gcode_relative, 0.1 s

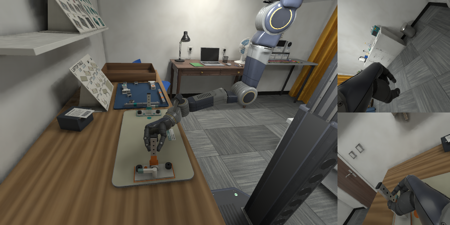R 534 -28 915, 13 93 -34, 99 -14 0, 7, tips 16 31 124, 15 62 126, 6 45 63, -10 43 56, -22 41 51. L 327 531 896, -37 -3 -93, 21 -98 -5, 7, tips 15 -31 124, 15 -63 126, 7 -44 74, -10 -40 66, -21 -39 60. Base. Camera 570 374 1298, -17 -85 -51, -98 17 5

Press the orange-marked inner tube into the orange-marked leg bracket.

T1 G91 G1 X0.1 Y0.2 Z-2.0 A0.0 B0.0 C0.0 S0.0
